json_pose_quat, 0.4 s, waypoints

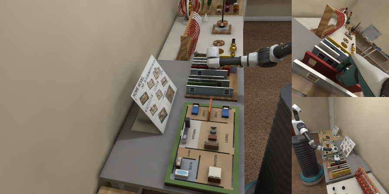R 331 -712 85, -2 -11 -99, -25 -96 11, 3, tips 16 38 124, 25 56 126, 7 56 125, -9 40 60, -21 39 55. Base. Camera 634 797 1078, 9 -78 -62, -99 -2 -12
{"arm": {"position": [0.331, -0.712, 0.085], "rotation": [0.057, 0.990, -0.125, -0.004], "gripper": 0.003, "thumb": [0.016, 0.038, 0.124], "index": [0.025, 0.056, 0.126], "middle": [0.007, 0.056, 0.125], "ring": [-0.009, 0.040, 0.060], "little": [-0.021, 0.039, 0.055]}, "base": [0.000, 0.000, 0.000]}

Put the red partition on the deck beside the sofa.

{"arm": {"position": [0.331, -0.712, 0.108], "rotation": [0.060, 0.990, -0.125, -0.010], "gripper": 0.000, "thumb": [0.018, 0.058, 0.116], "index": [0.022, 0.047, 0.122], "middle": [0.006, 0.049, 0.121], "ring": [-0.010, 0.040, 0.061], "little": [-0.020, 0.039, 0.055]}}
